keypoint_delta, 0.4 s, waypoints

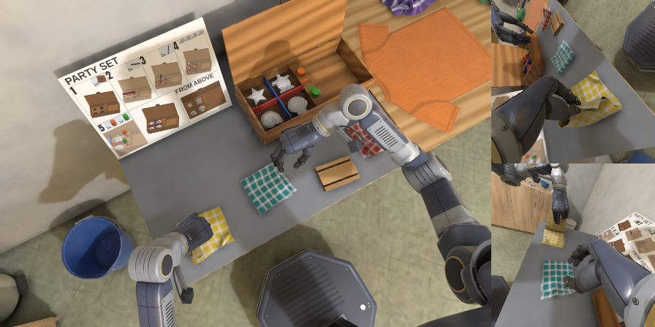R 107 794 261, -15 93 -34, -97 -21 -15, 29, tips 15 25 124, 23 69 125, 6 69 125, -10 40 66, -21 39 60. L -151 849 81, -29 95 14, -83 -17 -54, 0, tips 16 -39 126, 23 -51 126, 9 -50 127, -10 -43 56, -22 -42 51. Base. Camera 946, -1 95 32, 100 1 0

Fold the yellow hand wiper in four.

R500500500504501501496499499t499501500m500500500r500500500l500501500 L514508509492496492491499492t501481493i498508497m497510494r499500500l501501501 B500500500
